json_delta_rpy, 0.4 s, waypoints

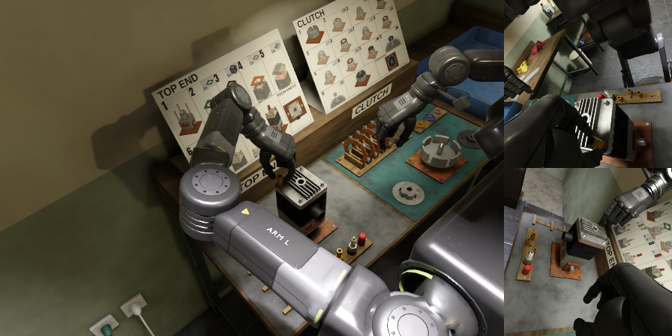R 342 -232 1090, 0 0 -100, 49 87 0, 13, tips 16 27 124, 16 66 126, 6 44 74, -10 40 66, -21 39 59. L 462 38 1082, 0 1 -100, 81 58 0, 10, tips 16 -30 124, 15 -65 125, 7 -43 68, -10 -40 61, -22 -40 55. Base. Camera -42 435 1787, 58 -37 -72, -62 -78 -10

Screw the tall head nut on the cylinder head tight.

{"right": {"position": {"x": -0.5, "y": -0.3, "z": 0.0}, "rotation": {"roll": 0.0, "pitch": -0.1, "yaw": 0.0}, "thumb": {"thumb_x": -0.2, "thumb_y": -0.7, "thumb_z": -0.3}, "index": {"index_x": -0.1, "index_y": -0.3, "index_z": 0.0}, "middle": {"middle_x": -0.1, "middle_y": 0.1, "middle_z": 0.8}, "ring": {"ring_x": 0.0, "ring_y": 0.1, "ring_z": 0.2}, "little": {"little_x": 0.3, "little_y": 0.0, "little_z": -0.1}}, "left": {"position": {"x": 0.7, "y": 1.0, "z": 0.5}, "rotation": {"roll": -0.2, "pitch": -0.5, "yaw": 56.0}, "thumb": {"thumb_x": -1.0, "thumb_y": 0.0, "thumb_z": 0.0}, "index": {"index_x": -0.3, "index_y": 0.2, "index_z": -0.1}, "middle": {"middle_x": 0.0, "middle_y": 0.2, "middle_z": 4.3}, "ring": {"ring_x": 0.0, "ring_y": 0.0, "ring_z": 4.0}, "little": {"little_x": 1.3, "little_y": 1.4, "little_z": 4.5}}, "base": {"forward": 0.1, "left": 0.0, "turn_left": 0.0}}
